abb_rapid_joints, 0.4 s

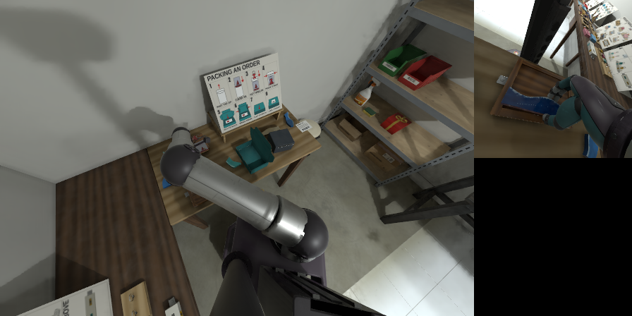R joints -75 72 -33 69 -136 -86 10, 286 408 861, 6 -4 -100, -91 -42 -4, 32, tips 15 17 124, 24 65 125, 6 65 125, -10 42 56, -22 42 51. Torso joints 765. Base. Camera 5 169 1632, 47 8 -88, 18 -98 0
MoveAbsJ [-75.4,71.5,-33.2,68.8,-135.8,-86.1,9.9], vmax, fine, tool0;
g_MoveTo 32.2;
Set_thumb [15.0,17.4,124.4];
Set_index [24.2,64.5,125.3];
Set_middle [6.1,64.6,125.1];
Set_ring [-9.7,42.0,56.2];
Set_little [-22.0,41.7,51.2];
Set_torso [765.5];
Set_base [0.0,0.0,0.0];

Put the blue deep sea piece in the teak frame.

MoveAbsJ [-75.7,72.7,-33.0,68.4,-136.0,-85.0,9.0], vmax, fine, tool0;
g_MoveTo 17.7;
Set_thumb [16.7,37.3,120.5];
Set_index [22.7,54.7,122.5];
Set_middle [5.5,56.0,122.1];
Set_ring [-9.9,41.3,56.4];
Set_little [-21.4,41.0,51.9];
